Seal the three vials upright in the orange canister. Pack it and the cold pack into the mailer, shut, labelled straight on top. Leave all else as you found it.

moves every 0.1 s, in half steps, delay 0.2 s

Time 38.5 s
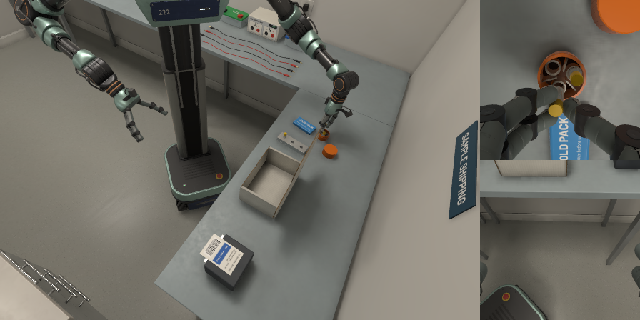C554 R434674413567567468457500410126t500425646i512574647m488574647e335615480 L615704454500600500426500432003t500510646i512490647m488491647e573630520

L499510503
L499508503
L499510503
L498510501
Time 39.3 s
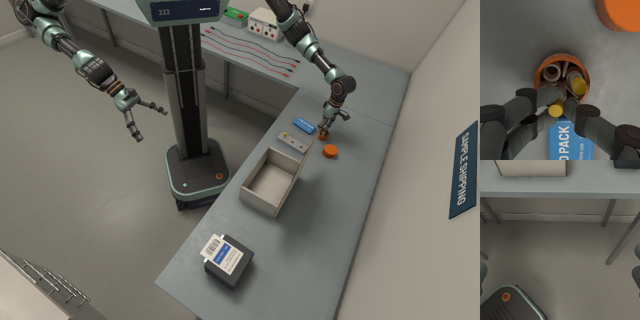C554 R434674413567567468457500410126t500425646i512574647m488574647e335615480 L615709454500600500426500432003t500510646i512490647m488491647e571632518

hold
L499498503
hold
hold
hold
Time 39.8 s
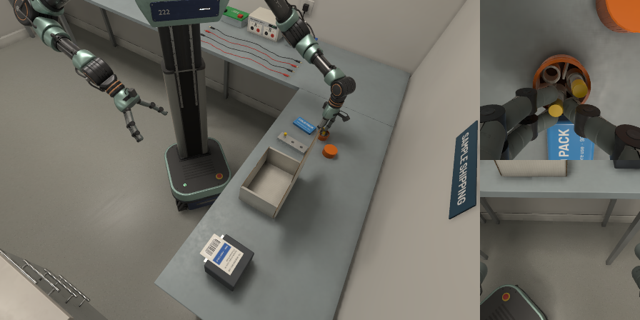C554 R434674413567567468457500410126t500425646i512574647m488574647e335615481 L615710454500600500426500432002t500510646i512490647m488491647e570633518

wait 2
Lt500498500i500502500m500501500
Lt500499500i500501500m500501500
Lt500502500i500498500m500498500
Lt500503500i500497500m500497500
Lt500504500i500496500m500495500
Lt500505500i500495500m500494500
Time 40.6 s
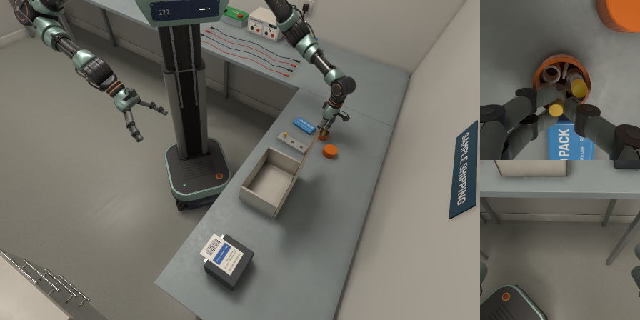C554 R434674413567567468457500410126t500425646i512574647m488574647e335615480 L615710454500600500426500432003t500511646i512490648m488491647e570633518

Lt500504499i500497499
Lt500503499i500499499m500496500
Lt500501499m500499500
hold
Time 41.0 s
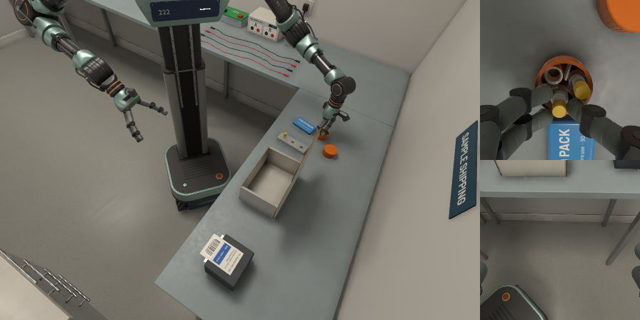C554 R434674413567567468457500410126t500425646i512574647m488574647e335615480 L615710454500600500426500432012t500515646i512485647m488486647e570633518

Lt500499500
hold
hold
L498476501t500503500i500497500m500498500
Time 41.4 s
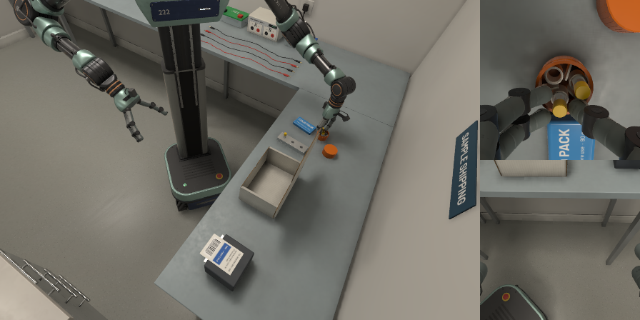C554 R434674413567567468457500410126t500425646i512574647m488574647e335615480 L615710454500600500426500432014t500516645i512485647m488484647e570633518

L493454498500498500500
L467450493500490500500i500498500
L434464488500480500500
L407478479500472500500
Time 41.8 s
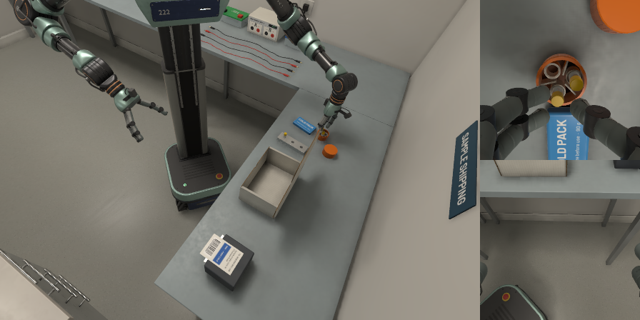C554 R434674413567567468457500410126t500425646i512574647m488574647e335615480 L614706454500600500427500432017t500518645i512483647m488483647e572631520

L395492475500466500500
L390498473501464502500
L392500474501466502500
L399500476500468500500
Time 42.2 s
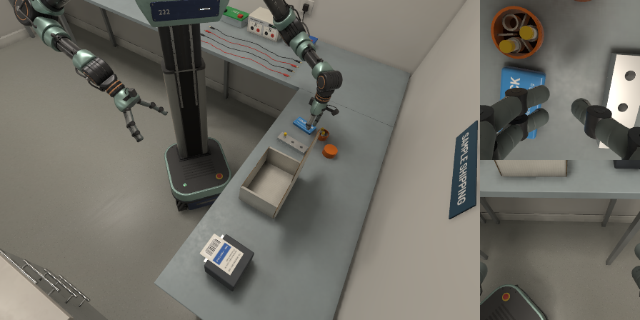C554 R434674413567567468457500410126t500425646i512574647m488574647e335615481 L594701449501600500444501417019t500519645i512483647m488483647e567635523

L409500480500470500500
L431500485498478501500
L452500490498486501500
L476498494500492500500
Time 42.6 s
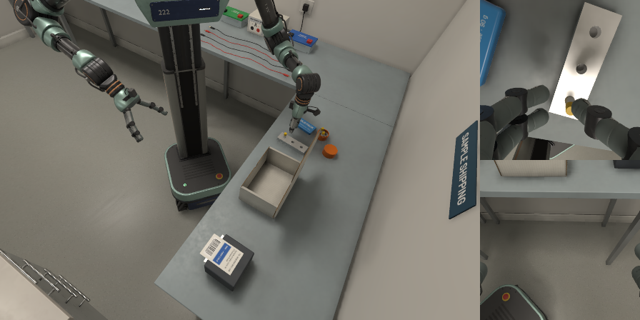C554 R434674413567567468457500410126t500425646i512574647m488574647e335615481 L574701444500600500464500407019t500519645i512483647m488483647e553645521

hold
hold
L501500502
hold
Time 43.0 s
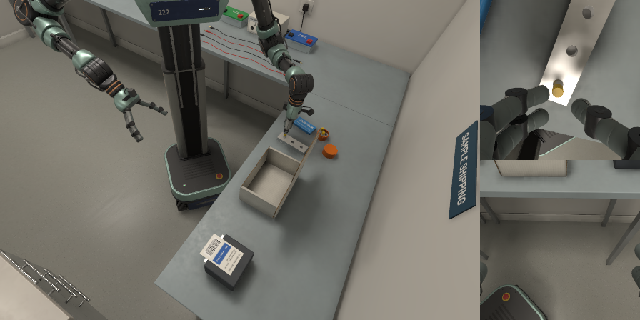C554 R434674413567567468457500410126t500425646i512574647m488574647e335615481 L569701443501600500469500405019t500519645i512483647m488483647e547648519

hold
L499518503
L499538503
L499544503
L501536502
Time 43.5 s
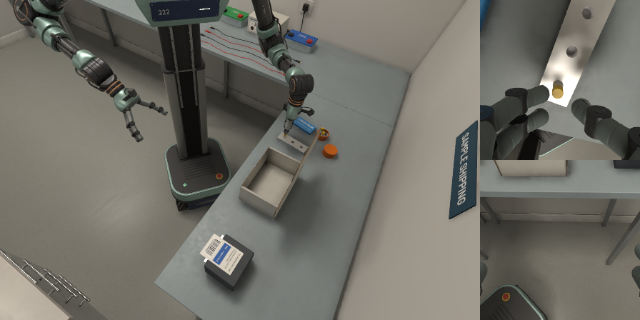C554 R434674413567567468457500410126t500425646i512574647m488574647e335615481 L569702443501600500468500405019t500519645i512483647m488483647e547648519

L501520502
hold
hold
Lt500496500i500504500m500504500
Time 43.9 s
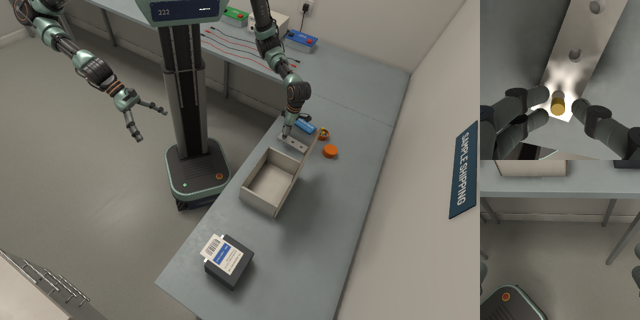C554 R434674413567567468457500410126t500425646i512574647m488574647e335615480 L569710443500600500468500405019t500519645i512483647m488483647e544649518

Li500505500m500505500
Lt500496500i500505500m500505500
Lt500496500i500505500m500505500
Lt500496500i500505500m500505500
Lt500496500i500505500m500505500
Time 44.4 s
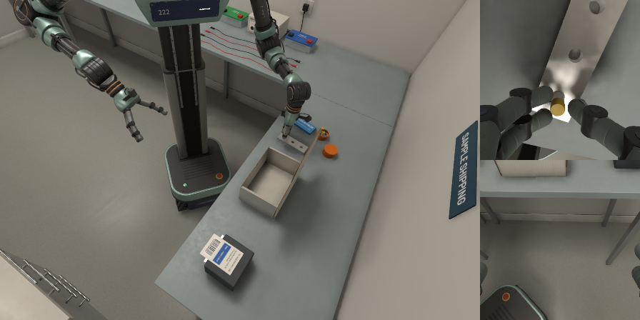C554 R434674413567567468457500410126t500425646i512574647m488574647e335615480 L569710443500600500468500405011t500515645i512487647m488487647e544649518

Lt500496500i500505500m500505500
Lt500501500i500501500m500505500
Lt500498499i500502499m500501499
hold
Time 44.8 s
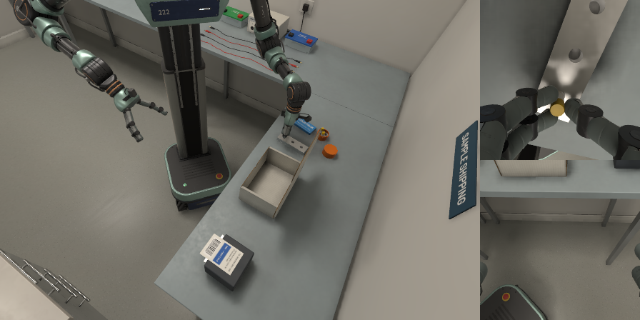C554 R434674413567567468457500410126t500425646i512574647m488574647e335615480 L569710443500600500468500405004t500512646i512491647m488491647e544649518

L501496502t500496499i500503499m500501499
L501480502t500496499
L501460502
L510442503
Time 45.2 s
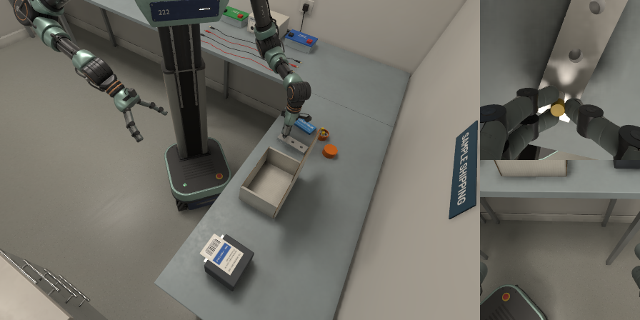C554 R434674413567567468457500410126t500425646i512574647m488574647e335615480 L569710443500600500468500405003t500512645i512491647m488492647e544649518

L525436505
L562454511
L595480516
L613496518
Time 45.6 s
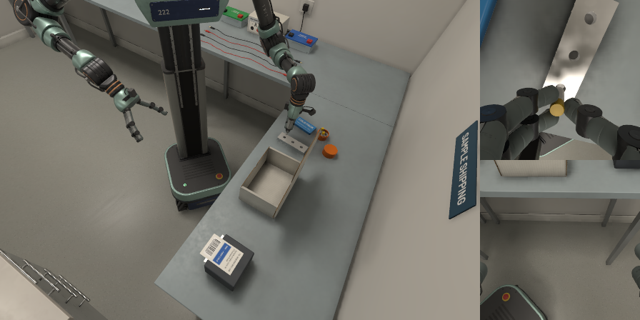C554 R434674413567567468457500410126t500425646i512574647m488574647e335615480 L572699443501600500468500405003t500511646i512491647m488492647e551646520

L616500519
L618498520
L614500520
L605504519
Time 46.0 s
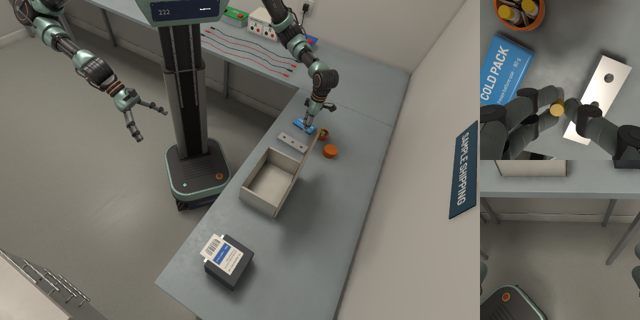C554 R434674413567567468457500410126t500425646i512574647m488574647e335615480 L591697446500600500468500405003t500511646i512491647m488492647e567636521

L589508516
L560520512
L524530506
L503522503
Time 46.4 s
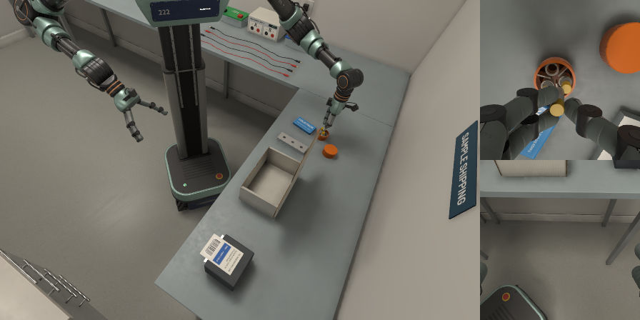C554 R434674413567567468457500410126t500425646i512574647m488574647e335615480 L615698450500600500468500405003t500511646i512491647m488492647e574629516

hold
hold
L498498501500500500500
hold
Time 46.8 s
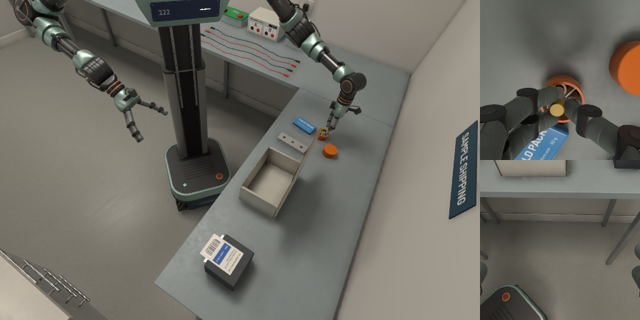C554 R434674413567567468457500410126t500425646i512574647m488574647e335615481 L620703451500600500468500405003t500511646i512491647m488492647e573630514

hold
hold
L496502501
L494506502
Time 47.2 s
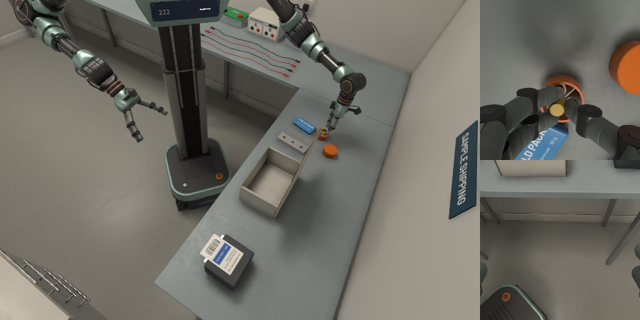C554 R434674413567567468457500410126t500425646i512574647m488574647e335615480 L620703451500600500468500405003t500511646i512491647m488492647e573630513

L494510502
L496510501
L498508501
L499508503
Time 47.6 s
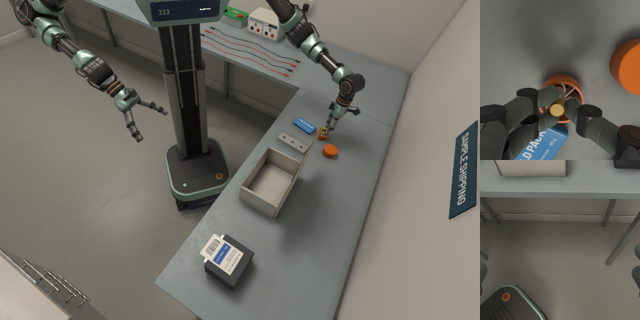C554 R434674413567567468457500410126t500425646i512574647m488574647e335615480 L620704451500600500468500405003t500511646i512491647m488492647e573631513

L499510503
L499510503
L498510501
L498510501
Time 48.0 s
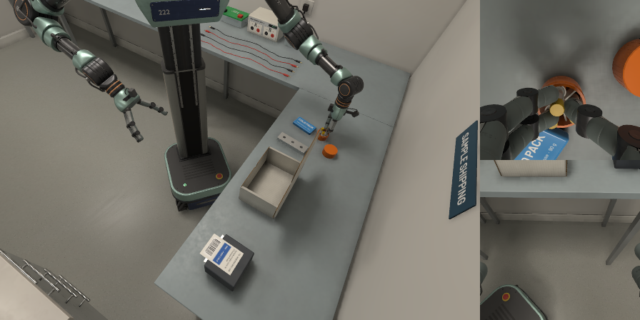C554 R434674413567567468457500410126t500425646i512574647m488574647e335615480 L620707451500600500468500405003t500511646i512491647m488492647e572632512

L499510503
L499508503
hold
hold
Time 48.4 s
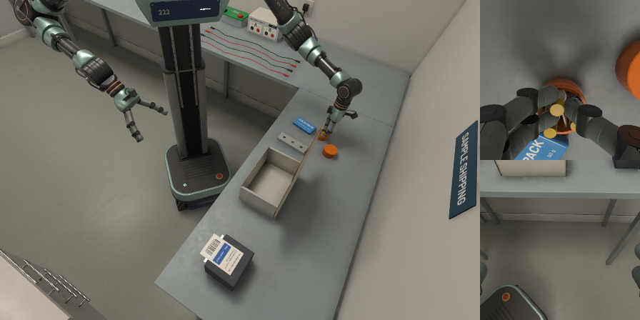C554 R434674413567567468457500410126t500425646i512574647m488574647e335615480 L620710451500600500468500405003t500511646i512491647m488492647e571633511

hold
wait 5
Lt500498500i500502499m500501500
Lt500499500i500501500m500501500
Lt500501500i500499500m500499500
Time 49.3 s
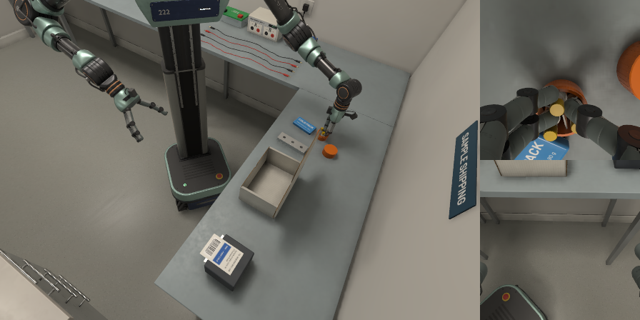C554 R434674413567567468457500410126t500425646i512574647m488574647e335615481 L620710451500600500468500405003t500511646i512491647m488492647e571633511

Lt500503500i500497500m500497500
Lt500504500i500495500m500495500
Lt500504500i500495500m500495500
Lt500502500
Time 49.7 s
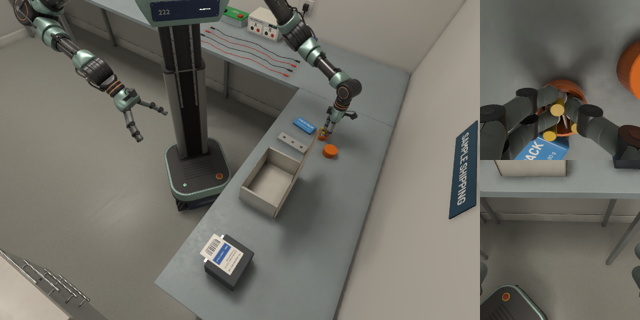C554 R434674413567567468457500410126t500425646i512574647m488574647e335615481 L620710451500600500468500405005t500513646i512490647m488491647e571633511

Li500497500
hold
Li500499500
hold
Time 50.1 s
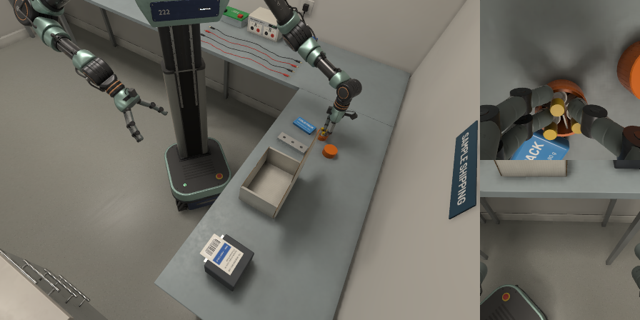C554 R434674413567567468457500410126t500425646i512574647m488574647e335615480 L620710451500600500468500405013t500516646i512486647m488486647e571633511

hold
L501472502t500507500i500493500m500493500
L500446496500502500500t500518499i500485500m500484500
L500436466500512500500t500523499i500478499m500477499
L498442432500520500500t500525499i500474499m500473499
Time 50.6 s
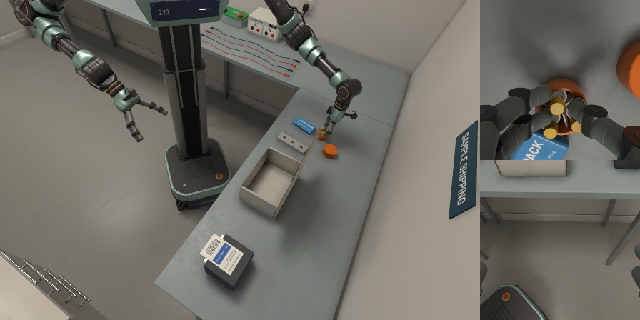C554 R434674413567567468457500410126t500425646i512574647m488574647e335615480 L620708451500600500468500405016t500517646i512484647m488485647e572632512

L499472411500522500500t500521500i500477500m500476500
L499508406500520500500i500485500
L497520424500516500500
L498518449500510500500
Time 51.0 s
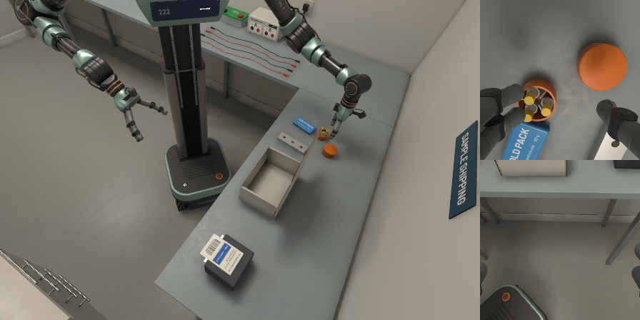C554 R434674413567567468457500410126t500425646i512574647m488574647e335615481 L620698439500600500457500410071t500545645i512457647m488457647e572631501

L499510479
hold
hold
hold
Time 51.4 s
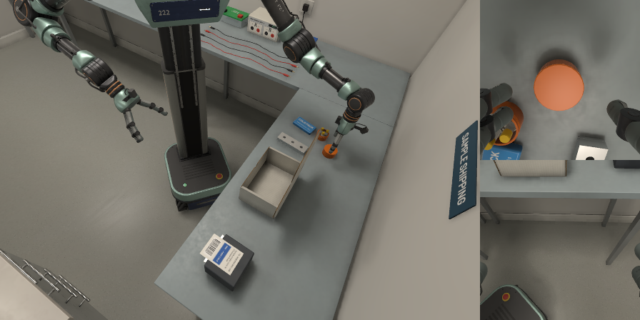C554 R434674413567567468457500410126t500425646i512574647m488574647e335615481 L620702426499600501450500413084t500551646i512450647m488450647e569630485

L501516502t500494500i500504500m500503500
L501536502m500504500
L498546501i500504500
L498546501i500505500m500504500
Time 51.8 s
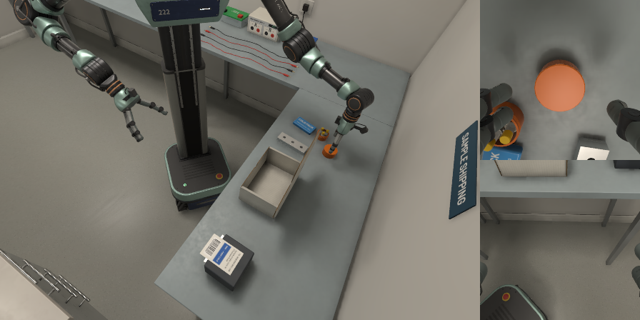C554 R434674413567567468457500410126t500425646i512574647m488574647e335615481 L620703427500600500450500413083t500550646i512450647m488450647e568630485

L499540503m500504500
L499530503t500499500
L499516503t500502500i500501500m500500499
L499504503t500499500i500502500m500501500
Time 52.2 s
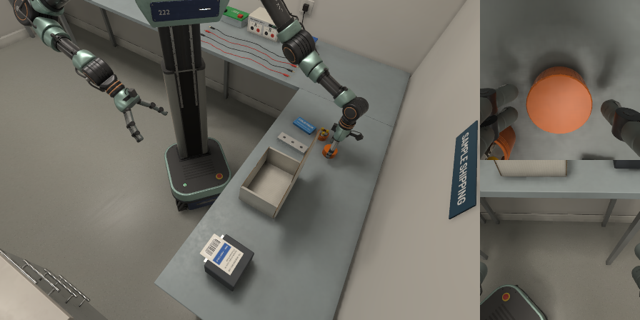C554 R434674413567567468457500410126t500425646i512574647m488574647e335615481 L620712426500600500450500413074t500546646i512455647m488454647e567628480

Li500501500m500501500
Lt500497500i500502500m500502500
Lt500497500i500503500m500503500
Lt500495500i500505500m500505500
Lt500495500i500505500m500505500
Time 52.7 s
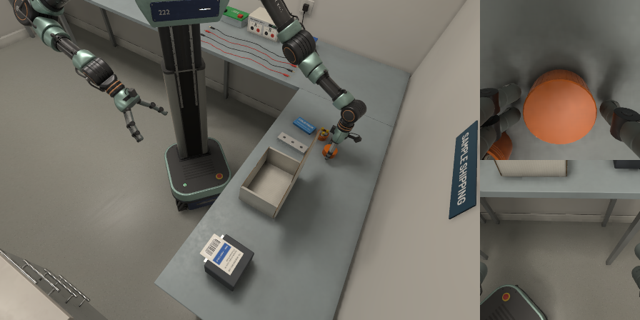C554 R434674413567567468457500410126t500425646i512574647m488574647e335615481 L620716427500600500450500413070t500544646i512458647m488457647e567627478

Lt500495500i500505500m500505500
Lt500495500i500505500m500505500
Lt500495500i500505500m500505500
Lt500495500i500505500m500505500
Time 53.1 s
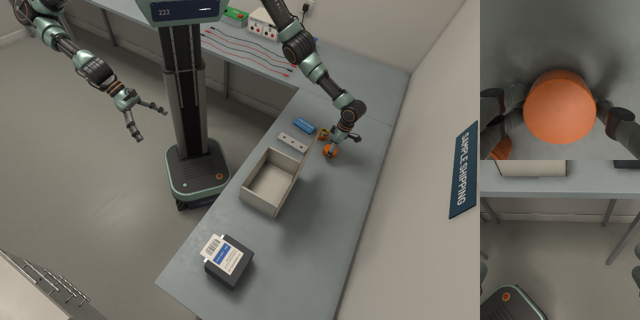C554 R434674413567567468457500410126t500425646i512574647m488574647e335615481 L620716427500600500450500413059t500539646i512463647m488462647e567627478

Lt500501500i500500499m500505500
Lt500493499i500506499m500505499
Lt500480495i500515497m500514497
Lt500468489i500523494m500522494
Lt500467489i500524494m500523494
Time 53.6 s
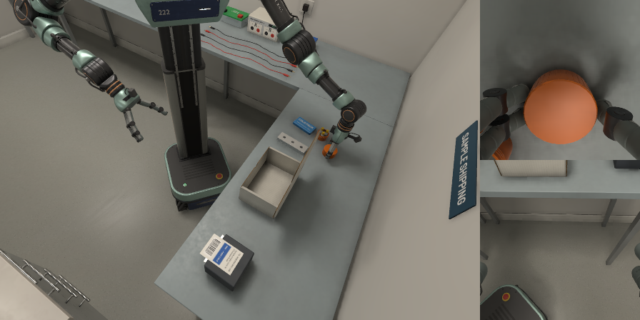C554 R434674413567567468457500410126t500425646i512574647m488574647e335615481 L620716427500600500450500413055t500538646i512466646m488466647e567627478

L498494501t500467489i500526493m500525493
L498476501t500468489
L499456503
L495438515500490500500
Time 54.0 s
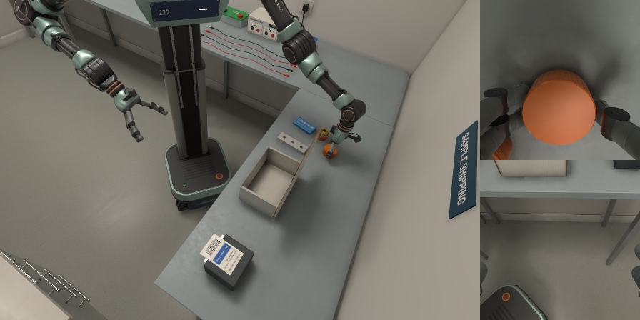C554 R434674413567567468457500410126t500425646i512574647m488574647e335615481 L620715427500600500450500413051t500534645i512466646m488466646e567627478

L487428528500476500500
L475444554500452500500
L466468575500432500500
L463486578498426501500
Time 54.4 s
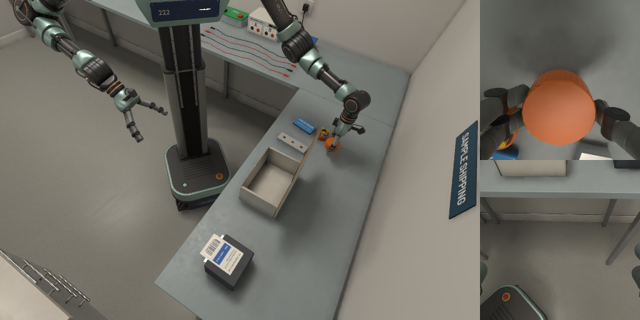C554 R434674413567567468457500410126t500425646i512574647m488574647e335615480 L619704429500600500458500409051t500534645i512466646m488466646e568632489

L466492570498432501500
L475496554501448502500
L483498536501464502500
L490498519501480502500
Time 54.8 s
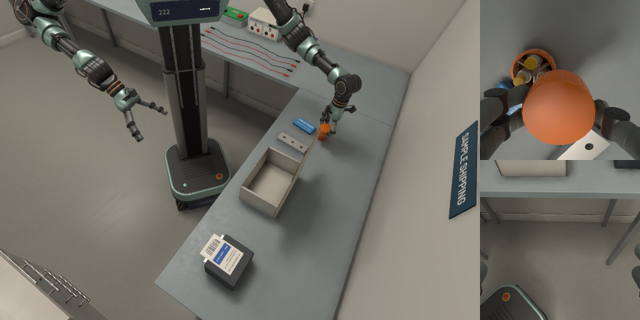C554 R434674413567567468457500410126t500425646i512574647m488574647e335615480 L612699445501600500507500400051t500534645i512466646m488466646e571633513

hold
hold
hold
L519504506500494500500
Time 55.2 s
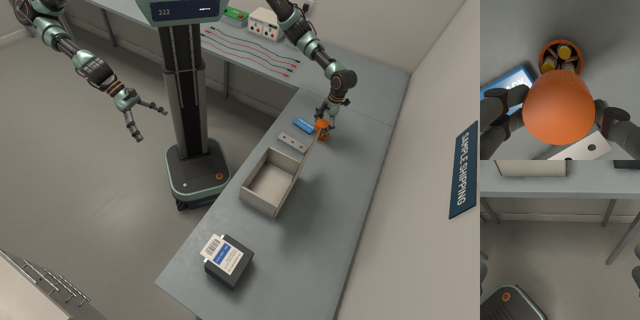C554 R434674413567567468457500410126t500425646i512574647m488574647e335615480 L609699449500600500524500403051t500534645i512466646m488466646e572631519

L536512510500488500500
L534524511500490500500
L522536507499494498500
L508536504499496498500
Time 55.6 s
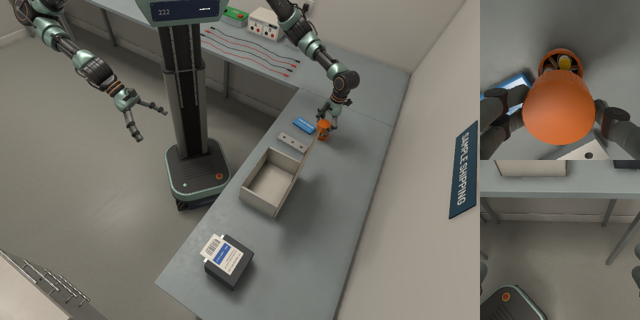C554 R434674413567567468457500410126t500425646i512574647m488574647e335615480 L613701450500600501528501404051t500534645i512466646m488466646e572631517

L501526502
L499520503
L498514501
L499508503
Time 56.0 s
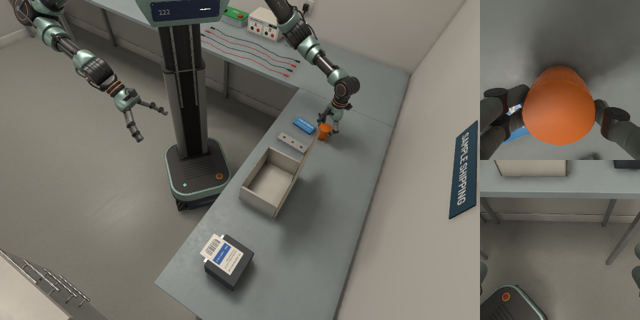C554 R434674413567567468457500410126t500425646i512574647m488574647e335615480 L616707451500600501531501405051t500534645i512466646m488466646e571633514

hold
hold
L499500503500504500500
L499502503500524500500
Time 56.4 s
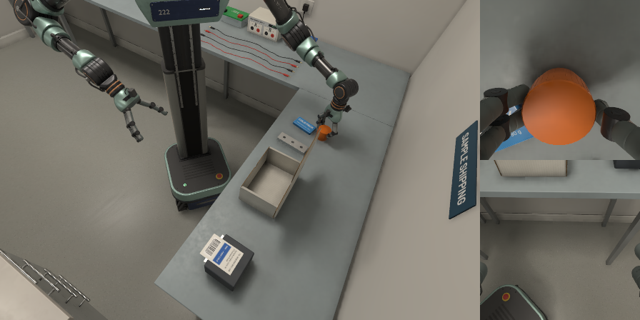C554 R434674413567567468457500410126t500425646i512574647m488574647e335615481 L616710451500600500531500405051t500534645i512466646m488466646e570634513

L499506503500546500500
L499508503498564501500
L499508503498574501500
L501508502500578500500
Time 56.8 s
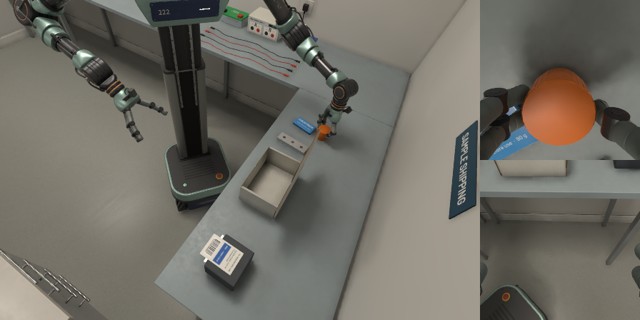C554 R434674413567567468457500410126t500425646i512574647m488574647e335615481 L616710451500600501515501401051t500534645i512466646m488466646e570634513

L501508502500582500500
L501510502500582500500
L501510502500582500500
L501510502501582502500
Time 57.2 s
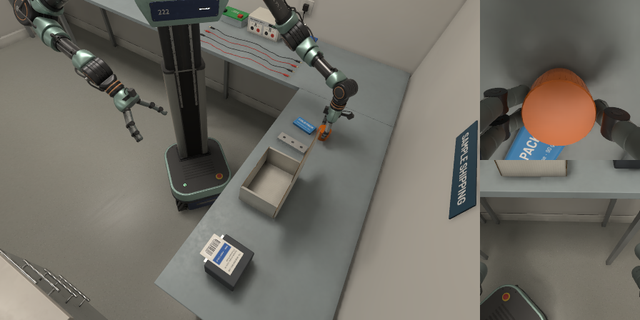C554 R434674413567567468457500410126t500425646i512574647m488574647e335615481 L616710451501600500460501408051t500534645i512466646m488467646e570634513

L501510502501580502500
L501510502501580502500
L501510502498580501500
L501512502498580501500
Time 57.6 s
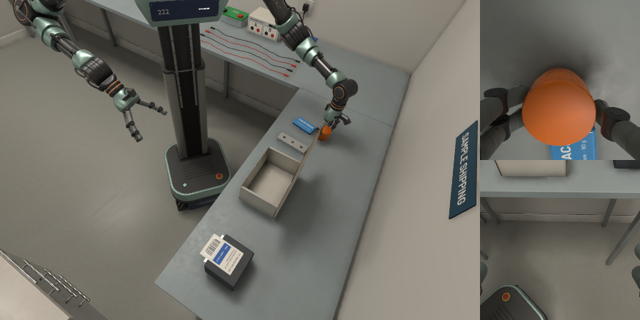C554 R433674413567567468457500410126t500425646i512574647m488574647e335615481 L616710451501600501420501440051t500534645i512467646m488467646e570634512

L501510502500582500500
L501510502501580502500
L500510500501582502500
L500510500501580502500
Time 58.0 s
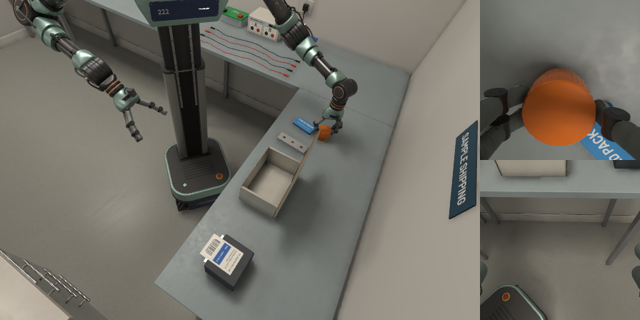C554 R433674413567567468457500410126t500425646i512574647m488574647e335615481 L616711451501600500400501494051t500534645i512467646m488467646e570634513

L500512500500582500500
L501510502500580500500
L499510503501580502500
L500510500501580502500
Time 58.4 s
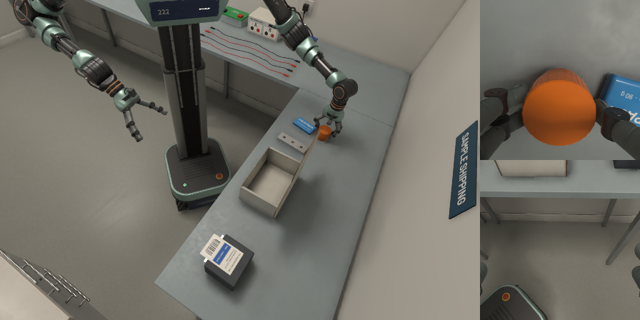C554 R434674413567567468457500410126t500425646i512574647m488574647e335615481 L616711451501600500418501557051t500535645i512467646m488467646e570634513

L500510500501582502500
L498510501500580500500
L498510501500582500500
L498508501501580502500
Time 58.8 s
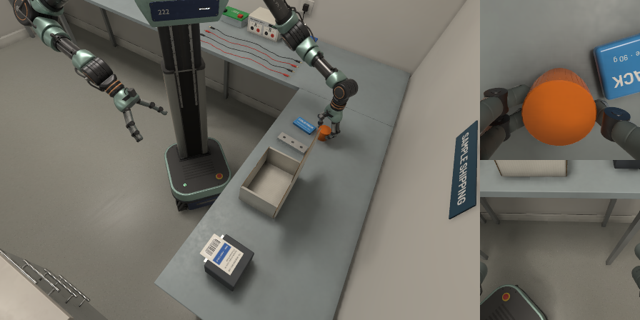C554 R434674413567567468457500410126t500425646i512574647m488574647e335615481 L616711451500600500463500593051t500535645i512467646m488467646e570634513

L498510501503580501500
L498510501502582499500
L498510501500580500500
L499510503501578502500
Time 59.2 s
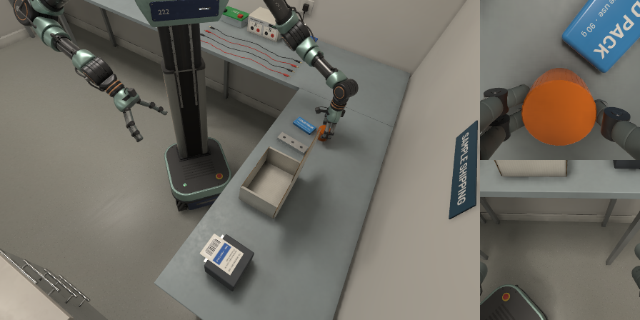C554 R434674413567567468457500410126t500425646i512574647m488574647e335615481 L616711451500600500521500598051t500535645i512467646m488467646e570634512

L497508503501580502500
L497510503503580501500
L497510503502582499500
L497510503500582500500
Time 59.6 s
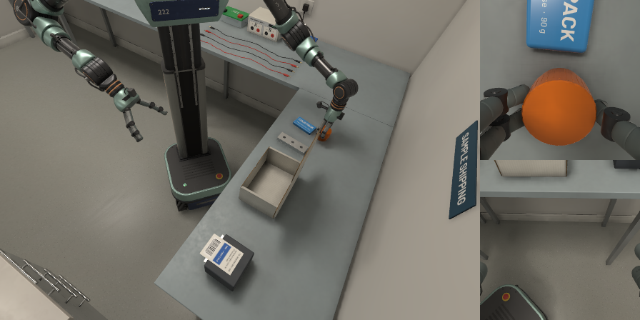C554 R434674413567567468457500410126t500425646i512574647m488574647e335615481 L617711451500600499571500570051t500535645i512467646m488467646e570634513

L497510503501582502500
L497510503503580501500
L497510503502580499500
L497510503500580500500
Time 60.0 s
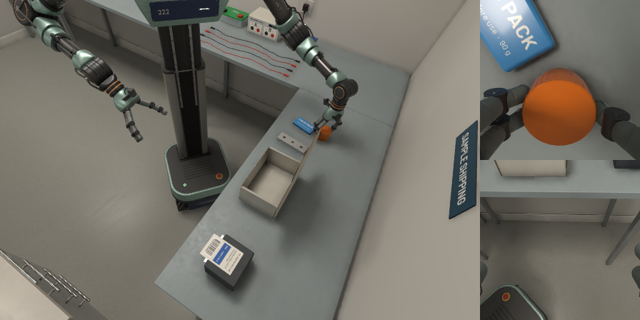C554 R434674413567567468457500410126t500425646i512574647m488574647e335615481 L617711451500600499598500519051t500535645i512467646m488467646e570634512

L497510503500582500500
L497510503500576500500
L497510503500564500500
L497510503500546500500
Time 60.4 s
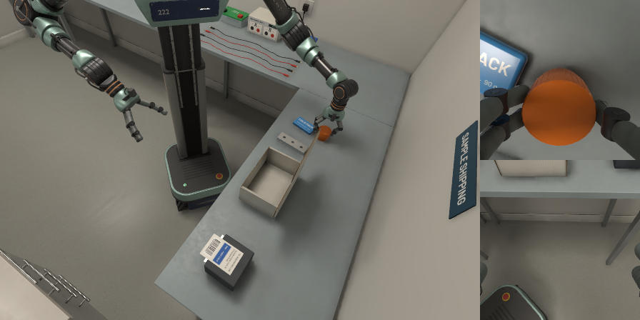C554 R434674413567567468457500410126t500425646i512574647m488574647e335615480 L617711451500600500592500461051t500535645i512467646m488467646e570634512

hold
hold
R503498501498498501500t500501500i500499500m500499500 L498506505
R510496498491486499500t500509500i500491500m500491500 L498484505
